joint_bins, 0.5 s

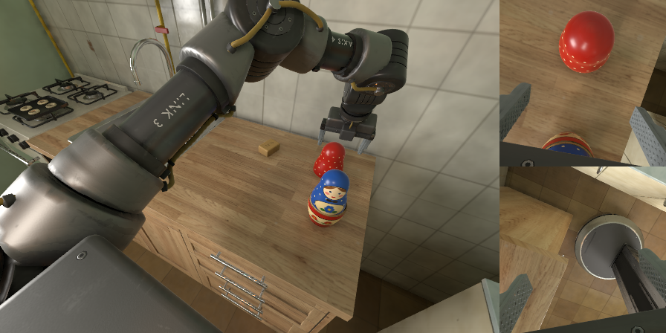R joints 146 39 -109 135 -70 42 -123, 356 -241 301, 0 0 -100, -78 -63 0, 110. L joints 117 -4 -129 64 -60 24 -10, 687 70 185, 30 5 -95, 16 -99 0, 103. Torso joints 772. Base. Head 31 43. Camera 122 42 563, 63 38 -68, 51 -86 0

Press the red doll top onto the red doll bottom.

129 128 128 128 128 128 128 255 99 129 140 84 135 88 78 238 128 128 128 128 128 128
